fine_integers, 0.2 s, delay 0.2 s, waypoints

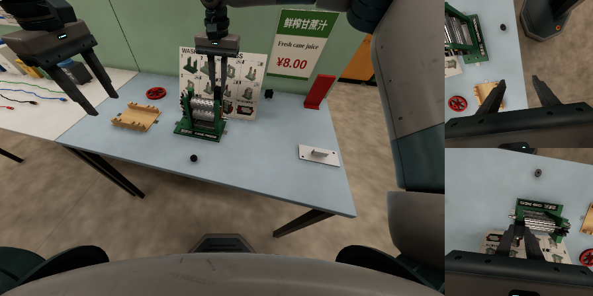R 653 17 1069, 0 0 -100, 26 97 0, 27. L 480 332 1130, 0 0 -100, -97 26 0, 69. Base. Head 0 52. Camera 131 2 1378, 61 0 -80, 0 -100 0
65308,1650,106904,-4083,-31135,17,2680,47963,33203,112951,19115,-24893,-19,6919,0,0,0,-6,9159

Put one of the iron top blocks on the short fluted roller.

65342,1664,106477,-3853,-31161,-64,1638,47932,33171,112974,19140,-24977,-58,6919,-32,-21,0,-6,9159
